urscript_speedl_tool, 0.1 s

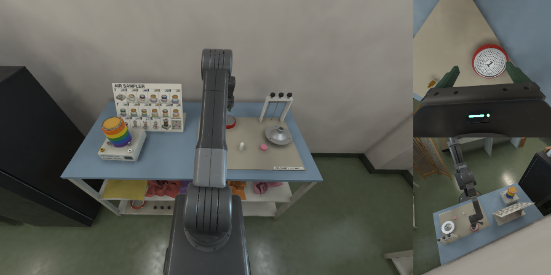R 117 717 810, -1 100 0, 57 1 82, 110. Base. Head 1 49. Camera 1571, 0 76 65, 100 0 0

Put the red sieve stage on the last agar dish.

speedl(in_tool([-0.040, 0.049, 0.064, 0.00, 0.00, 0.00]), a=5)
rq_move(0)
set_base([0.000, 0.000, 0.00])
set_head([0.00, 0.00])
